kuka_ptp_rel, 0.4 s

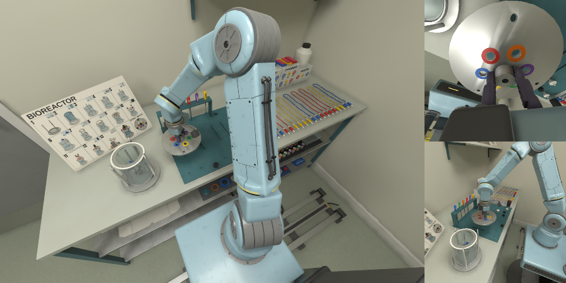R joints 19 28 37 119 -39 47 -22, 479 72 167, 0 -1 -100, 71 -71 1, 29. Torso joints 527. Base. Camera 9 151 709, 56 -28 -78, -45 -89 0

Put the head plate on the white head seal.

PTP_REL {A1 -6.06, A2 -7.08, A3 -2.87, A4 -0.60, A5 7.96, A6 5.87, A7 30.37}
GRIP(0.0)
SET_torso({t1 1.0})
